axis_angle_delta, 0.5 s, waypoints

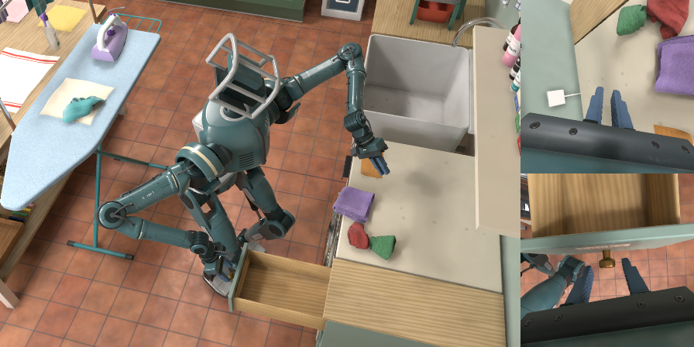R 256 -330 788, 35 21 -91, 54 -84 1, 46. L 523 224 1041, 74 -7 -66, -66 5 -75, 14. Base. Camera 872 -925 2458, -38 48 -79, 78 62 0

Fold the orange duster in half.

right position: 0.8 -2.6 6.3; rotation: -0.16 0.18 0.97 15.7
left position: 0.0 0.0 0.0; rotation: -0.62 0.24 0.75 0.6
base: 0.0 0.0 0.0
